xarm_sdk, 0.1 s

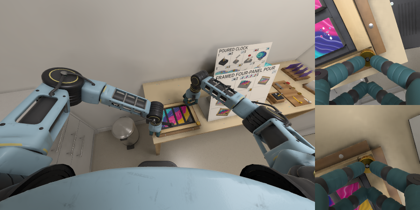R 527 -216 46, 0 0 -100, -16 -99 0, 5, tips 18 -11 129, 19 10 129, -19 5 128, -19 -5 128. L 331 8 46, -1 0 -100, -98 19 1, 5, tips 20 10 129, 19 -11 129, -19 -5 128, -19 6 128. Base. Head 0 57. Camera 122 0 647, 54 0 -84, 0 -100 0
right.set_servo_cartesian([527.1, -216.4, 46.1, 179.8, 0.1, -9.4])
right.set_gripper_position(35)
right.move_thumb(18.0, -10.5, 129.1)
right.move_index(18.6, 10.2, 129.4)
right.move_middle(-18.6, 5.0, 127.7)
right.move_ring(-18.6, -5.3, 127.6)
left.set_servo_cartesian([330.5, 8.5, 46.0, 179.6, -0.3, -101.0])
left.set_gripper_position(37)
left.move_thumb(19.7, 10.4, 129.4)
left.move_index(18.6, -10.6, 129.3)
left.move_middle(-18.6, -5.1, 128.4)
left.move_ring(-18.6, 5.5, 128.3)
base.move(0.0, 0.0, 0.0)
head.move(0.1, 57.3)

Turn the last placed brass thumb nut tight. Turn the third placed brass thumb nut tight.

right.set_servo_cartesian([527.8, -210.8, 42.7, 179.8, 0.2, -24.5])
right.set_gripper_position(0)
right.move_thumb(18.2, 5.4, 121.1)
right.move_index(18.6, -15.6, 114.3)
right.move_middle(-18.6, -15.9, 114.8)
right.move_ring(-18.6, 15.6, 114.6)
left.set_servo_cartesian([335.6, 5.9, 43.5, 179.8, -0.3, -116.0])
left.set_gripper_position(0)
left.move_thumb(19.0, -2.7, 123.4)
left.move_index(18.6, 10.2, 118.4)
left.move_middle(-18.6, 11.7, 118.5)
left.move_ring(-18.6, -11.4, 118.4)
base.move(0.1, 0.1, 0.0)
head.move(0.2, 57.3)
